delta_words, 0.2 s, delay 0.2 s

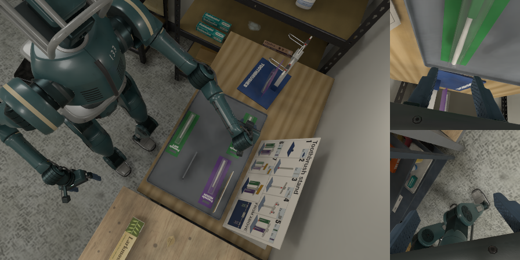R -402 1247 187, 33 94 -1, -88 30 -38, 110. L 311 1082 431, 33 71 62, -88 0 47, 50. Base. Camera 2002, 6 94 35, 100 -7 0

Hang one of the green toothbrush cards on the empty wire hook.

R right 0 L right 4 down 19 away 5 tipaway 0 close 5
